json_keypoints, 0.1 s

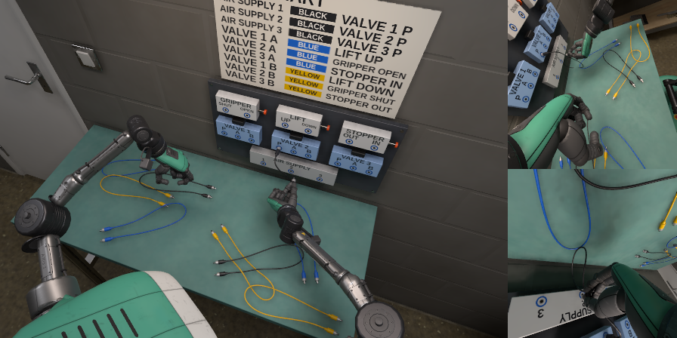R 695 -118 137, 100 -1 -1, 0 59 -81, 0, tips 16 38 125, 26 57 127, 7 44 123, -10 43 56, -22 42 51. L 530 211 221, -23 21 -95, -47 83 30, 12, tips 17 -28 106, 17 -67 108, 7 -43 74, -10 -41 66, -21 -39 60. Base. Camera 52 -222 1104, 56 20 -80, 33 -94 -1
{"right": {"points": [575.1, -117.1, 137.7, 695.0, -124.4, 145.0, 695.1, -112.6, 128.8], "thumb": [15.7, 38.1, 124.5], "index": [26.3, 57.3, 126.7], "middle": [6.7, 44.0, 123.1], "ring": [-9.9, 43.5, 55.6], "little": [-22.2, 41.9, 50.5]}, "left": {"points": [558.5, 186.6, 334.6, 522.9, 224.9, 225.4, 538.0, 198.0, 215.9], "thumb": [17.1, -27.6, 106.2], "index": [17.5, -66.5, 107.5], "middle": [6.6, -43.2, 74.0], "ring": [-9.7, -40.6, 65.8], "little": [-21.4, -38.8, 59.7]}, "base": [0.0, 0.0, 0.000]}

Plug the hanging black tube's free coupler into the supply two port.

{"right": {"points": [583.4, -100.7, 125.7, 703.4, -107.8, 133.1, 703.5, -96.0, 116.9], "thumb": [17.2, 56.3, 117.7], "index": [22.1, 44.5, 122.0], "middle": [5.4, 40.6, 121.2], "ring": [-10.0, 43.6, 55.5], "little": [-21.9, 41.9, 50.4]}, "left": {"points": [558.7, 186.7, 334.4, 523.0, 225.0, 225.2, 538.1, 198.0, 215.6], "thumb": [17.5, -27.0, 106.5], "index": [17.2, -67.2, 107.5], "middle": [6.6, -43.2, 74.1], "ring": [-9.7, -40.8, 65.7], "little": [-21.0, -39.3, 59.3]}}
